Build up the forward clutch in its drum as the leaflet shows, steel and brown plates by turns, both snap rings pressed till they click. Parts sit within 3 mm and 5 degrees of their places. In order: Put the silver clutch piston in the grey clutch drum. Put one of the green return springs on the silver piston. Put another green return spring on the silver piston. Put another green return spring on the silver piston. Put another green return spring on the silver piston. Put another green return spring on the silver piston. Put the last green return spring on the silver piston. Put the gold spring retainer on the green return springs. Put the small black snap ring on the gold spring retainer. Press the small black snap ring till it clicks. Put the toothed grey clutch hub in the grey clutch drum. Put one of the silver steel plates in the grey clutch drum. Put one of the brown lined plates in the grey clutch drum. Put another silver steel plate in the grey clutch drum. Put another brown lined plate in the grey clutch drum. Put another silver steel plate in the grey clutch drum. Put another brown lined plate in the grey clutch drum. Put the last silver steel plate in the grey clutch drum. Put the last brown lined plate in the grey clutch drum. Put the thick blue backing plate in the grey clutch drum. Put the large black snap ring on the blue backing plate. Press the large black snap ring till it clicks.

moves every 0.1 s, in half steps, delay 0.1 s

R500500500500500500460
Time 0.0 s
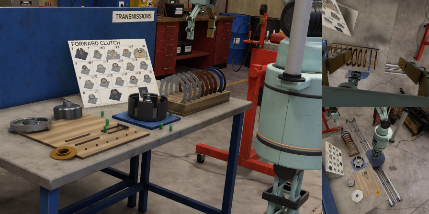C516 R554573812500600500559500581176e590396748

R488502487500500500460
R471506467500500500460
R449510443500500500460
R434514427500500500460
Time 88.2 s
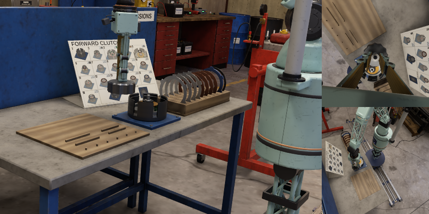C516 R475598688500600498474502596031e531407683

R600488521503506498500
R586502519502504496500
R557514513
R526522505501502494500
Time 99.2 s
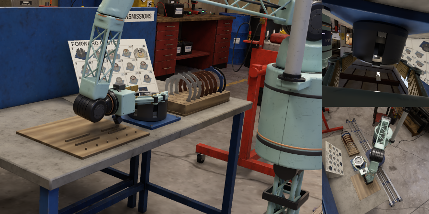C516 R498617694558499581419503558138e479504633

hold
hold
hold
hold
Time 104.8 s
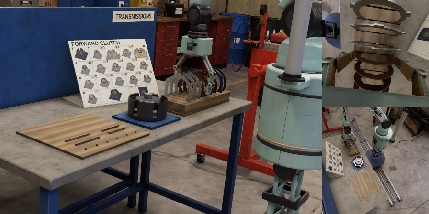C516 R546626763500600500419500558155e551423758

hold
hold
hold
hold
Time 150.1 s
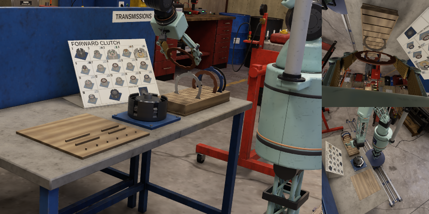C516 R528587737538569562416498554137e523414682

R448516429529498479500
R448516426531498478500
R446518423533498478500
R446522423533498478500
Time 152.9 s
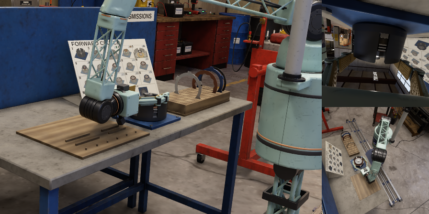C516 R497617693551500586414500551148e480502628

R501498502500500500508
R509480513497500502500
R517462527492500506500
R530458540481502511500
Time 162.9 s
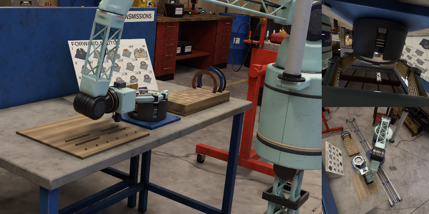C516 R498615693558500582418500558138e480501632

R500516503
hold
R500504500501500502511
hold
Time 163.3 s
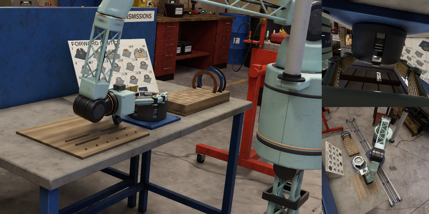C516 R498617694558500581419500558138e479503632

R500500500498500501500
hold
hold
hold
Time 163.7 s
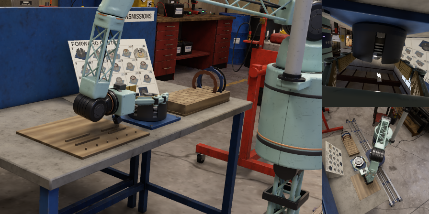C516 R498617694558501581419500558150e479503632

R501496502500500500505
R509482513
R520466527497500502500
R536460553487500509500
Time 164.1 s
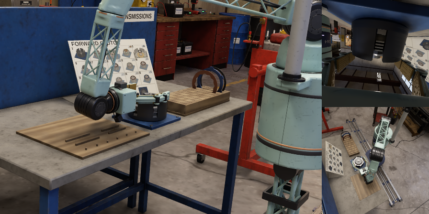C516 R500613696558501582418500558155e480498634

R549466571479502515500
R553474575473502520500
R548480569468502521500
R545480564467502522500
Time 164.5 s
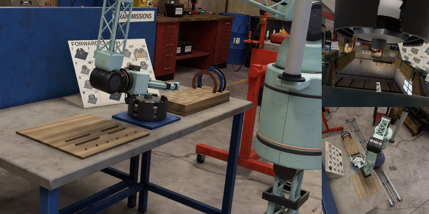C516 R510608711556522580418500558155e485473647

R546482566468502524500
R547482567468502524500
R547484567468500524500
R545486568467500522500
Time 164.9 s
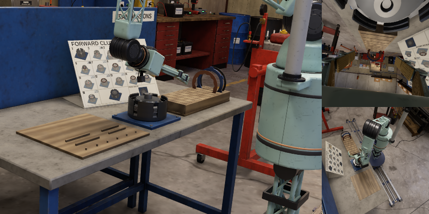C516 R520604725551548572418500558155e496447665

R547484567467502522500
R547484567468502524500
R549484566468502524500
R546486563471500521500
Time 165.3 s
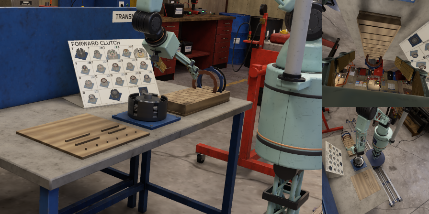C516 R530601740541571558419500558155e514425688

R541488559473500520500
R537490554476500518500
R539490556476502518500
R537490554477500517500
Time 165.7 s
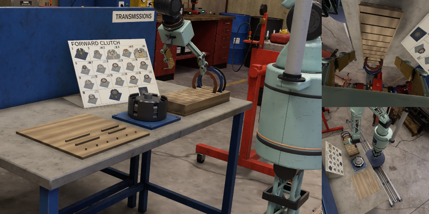C516 R539599752530585542419500558155e533411708

R537488550477500517500
R534490547479500515500
R533492548481500514500
R530494545482500513500
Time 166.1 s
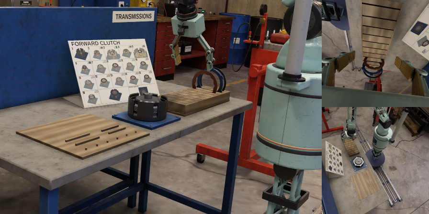C516 R546597762520594528419500558155e552403724

R528496541482500513500
R528496539482502513500
R526494538484502512500
R522494533487500509500
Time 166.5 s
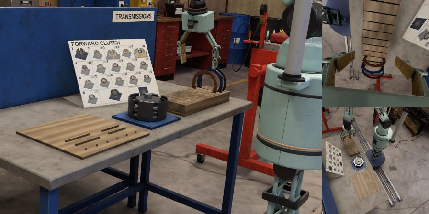C516 R553596772510598514419500559155e566400735

R519498529490498507500
R519500526490500507500
R519498526490500507500
R521498532490500507500
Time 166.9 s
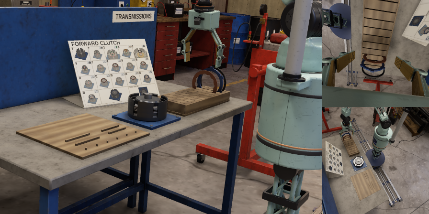C516 R556596777506600507419500559155e575399742

R527500540490500507500
R534504550489500508500
R532510546493500508500
R520518530
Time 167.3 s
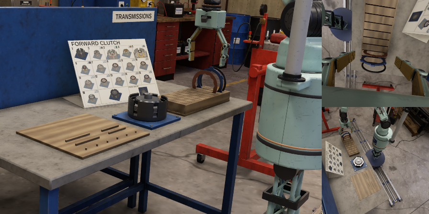C516 R563597786500600500419500559155e584401752

R509518513500500500500
hold
hold
R500500497
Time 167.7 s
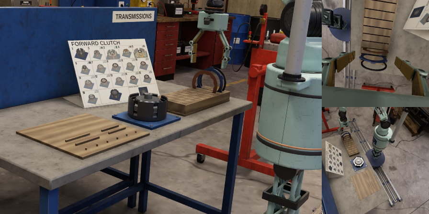C516 R564599788500600499419500559155e584403755

hold
hold
hold
R500522500
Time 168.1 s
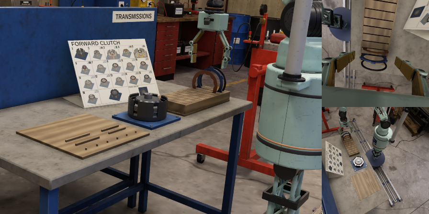C516 R564599788500600500419500559155e584403755

R499548498
R497576500
R499586498
R500584500
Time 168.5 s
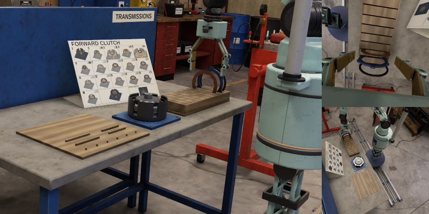C516 R564613788500600499419501559155e577414765

R500572500
R502550499
R502532499
R500516500
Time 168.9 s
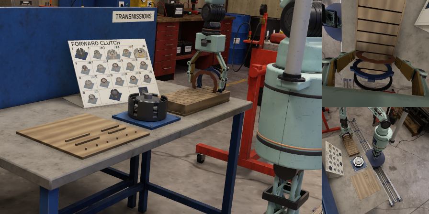C516 R564625788500600499419501559155e572424774

hold
hold
R500498500500500500475
hold
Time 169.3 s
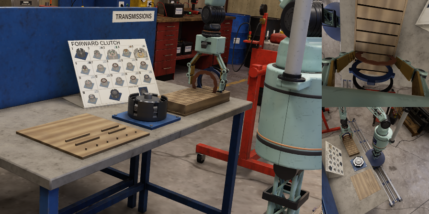C516 R564626787500600500419500559155e572424774

R500500500
hold
hold
hold
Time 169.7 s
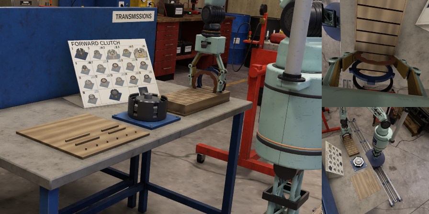C516 R564626787500600499419500559137e572424774

R500496500
R500472500500500500491
R500444500
R500414497
R496404495502500499500
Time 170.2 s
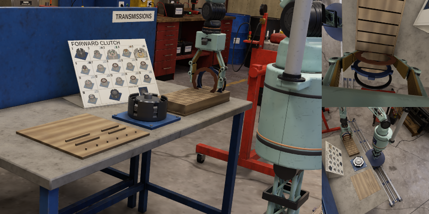C516 R564618787500600500419500559137e576415767

R487430482503500498500
R479470471505500496500
R472494466505498494500
R473492463505498494500
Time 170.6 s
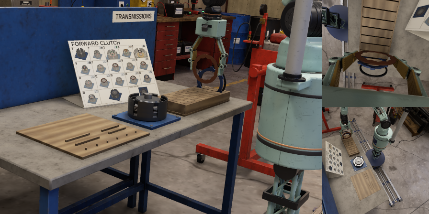C516 R561606783501600503419499559137e575407755

R477492465506500495500
R483498470506500495500
R487500475506500495500
R487500479506500495500
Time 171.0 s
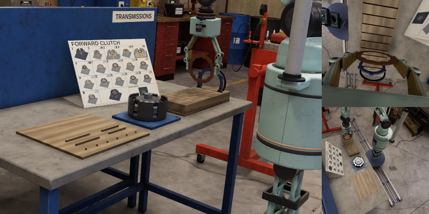C516 R556604776506599509419500558137e568405748

R489500481506500495500
R489502481506500495500
R487500482508500494500
R487500482508500494500
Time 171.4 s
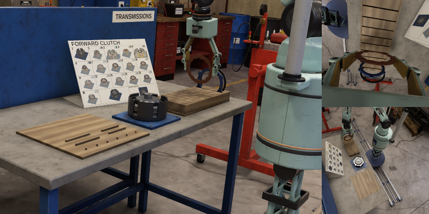C516 R553604772510598514418500558137e562406743

R486500481510498493500
R479500471513498491500
R472500459519500489500
R467500452522500486500
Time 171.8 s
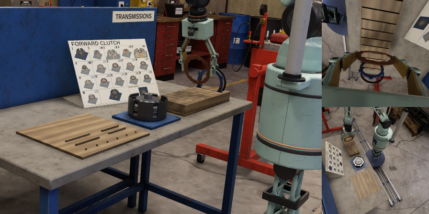C516 R550604768515597522418499557137e552407734

R466500453524498485500
R466502453523498483500
R466504453521498485500
R466502450521498485500
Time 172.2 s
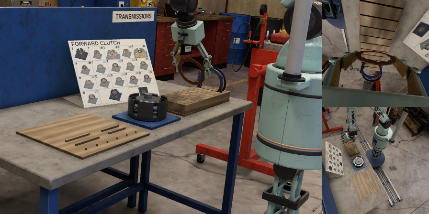C516 R542605758524589538417498556137e534413716

R467502448524500485500
R463502446525498484500
R460504445525498484500
R460504442526498481500
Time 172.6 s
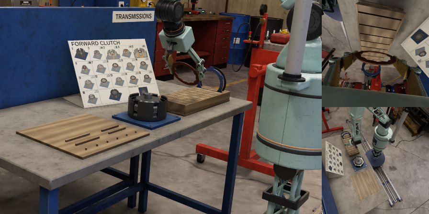C516 R535605746533578553417498555137e517423696

R458504439529498481500
R453504436530498480500
R450504432532498479500
R449506431533498478500
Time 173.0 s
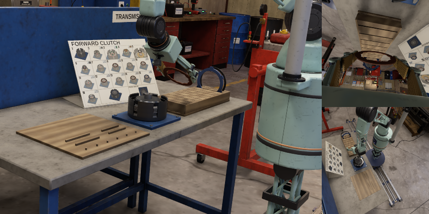C516 R525605733542560568416498554137e501440672

R451508429533498478500
R451508429533498478500
R452508431533496478500
R450508432533496478500
